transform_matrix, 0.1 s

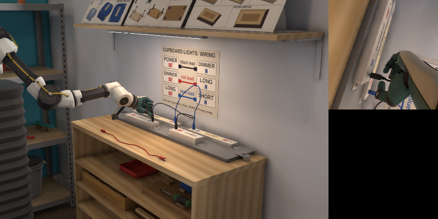R 636 -488 73, 69 -49 -53, 58 81 0, 11, tips 17 29 106, 18 66 108, 6 43 74, -10 41 66, -21 39 60. Base. Camera -561 -1989 568, 63 74 -24, 77 -64 0
matrix: -0.432 0.582 0.689 0.636 0.309 0.813 -0.493 -0.488 -0.848 0.000 -0.531 0.073; gripper: 0.011; thumb: 0.017 0.029 0.106; index: 0.018 0.066 0.108; middle: 0.006 0.043 0.074; ring: -0.010 0.041 0.066; little: -0.021 0.039 0.060
base: 0.000 0.000 0.000

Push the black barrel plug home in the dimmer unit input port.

matrix: -0.432 0.582 0.689 0.628 0.310 0.813 -0.493 -0.482 -0.847 0.000 -0.531 0.073; index: 0.018 0.065 0.108; middle: 0.006 0.043 0.075
